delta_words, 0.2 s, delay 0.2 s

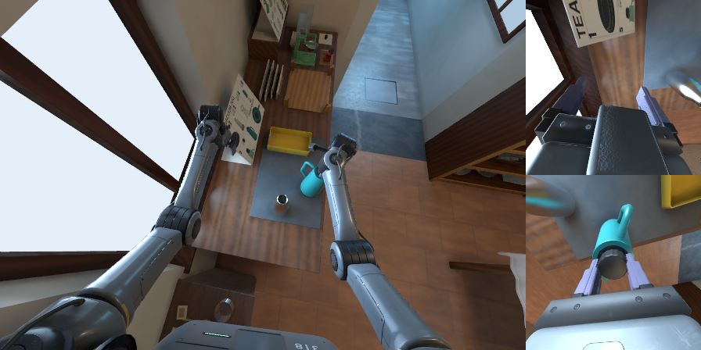R 267 774 325, -1 100 0, 29 1 96, 45. L -173 738 420, 0 100 0, 87 0 -49, 94. Base. Camera 1893, 0 93 36, 100 0 0

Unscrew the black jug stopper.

R down 3 near 1 tipaway 1 ccw 49 close 10 L near 1 B500500500
